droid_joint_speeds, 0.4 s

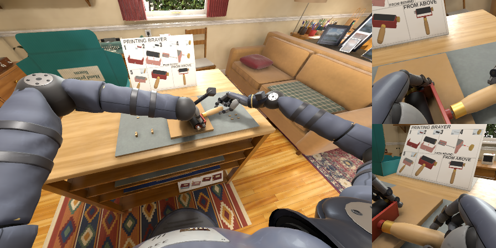R joints 53 69 -60 98 124 -33 -11, 550 -238 56, 1 67 -74, 91 29 28, 11, tips 14 29 124, 16 66 125, 7 43 65, -10 41 58, -21 41 53. L joints 98 8 -106 102 47 -67 132, 525 -122 52, 13 -45 -88, -97 -24 -2, 96, tips 17 21 119, 23 -106 124, 5 -101 127, -11 -111 119, -28 -105 101. Torso joints 613. Head -8 49. Camera 115 -11 464, 66 -9 -75, -14 -99 0

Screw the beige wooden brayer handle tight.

[0.93, -0.72, -0.51, -0.94, -0.50, -1.81, 1.45, 1.00, 0.000, -0.015, 0.005, -0.001, 0.012, 0.006, 0.000, 0.003, -0.002, -0.002, 0.002, -0.004, -0.001, 0.003, -0.002, 0.00, 0.00, 0.00, 0.00, 0.00, 0.00, 0.00, 0.02, 0.000, 0.000, 0.000, 0.000, 0.000, 0.000, 0.000, 0.000, 0.000, 0.000, 0.000, 0.000, 0.000, 0.008, 0.006, 0.001, 0.00, 0.00]
